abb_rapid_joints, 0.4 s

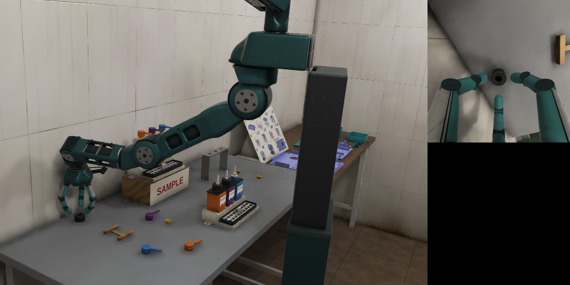R joints 0 50 41 -38 -77 -109, 654 -63 50, 0 0 -100, -39 92 0, 50, tips 0 -33 153, 29 17 153, -29 17 153. Torso joints 717. Base. Camera -133 1141 702, 25 -93 -28, -96 -28 6
MoveAbsJ [-0.2,50.1,41.2,-37.5,-76.9,-108.5], vmax, fine, tool0;
g_MoveTo 50.2;
Set_thumb [0.0,-33.5,152.8];
Set_index [29.2,16.9,152.7];
Set_middle [-28.7,16.5,152.8];
Set_torso [717.0];
Set_base [0.0,0.0,0.0];

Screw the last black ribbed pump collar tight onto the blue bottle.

MoveAbsJ [-0.1,50.4,38.8,-37.9,-75.0,-107.2], vmax, fine, tool0;
g_MoveTo 50.4;
Set_index [29.3,16.8,152.6];
Set_middle [-29.0,16.6,152.9];
